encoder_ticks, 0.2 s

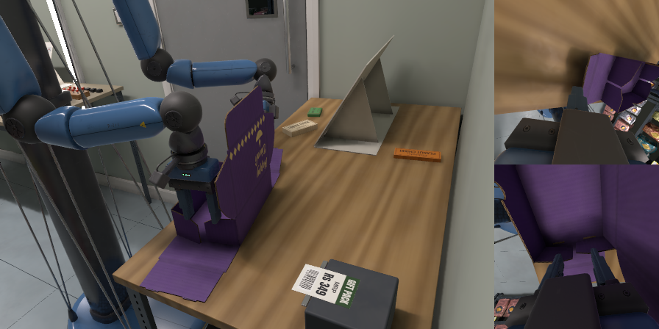R joints -12 4 93 0 -97 -81, 457 -134 81, 1 0 -100, 100 5 1, 54. L joints 25 3 84 31 -96 -20, 433 257 55, 8 -52 -85, 4 -85 53, 0. Torso joints 813. Base. Camera 828 -641 513, -40 79 -47, 91 40 -10
1910,2098,3109,2047,943,1130,54,2333,2080,3009,2399,955,1815,0,813,0,0,2048

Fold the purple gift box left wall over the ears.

1911,2100,3091,2050,951,1128,55,2331,2061,3041,2481,945,1841,0,812,0,0,2048
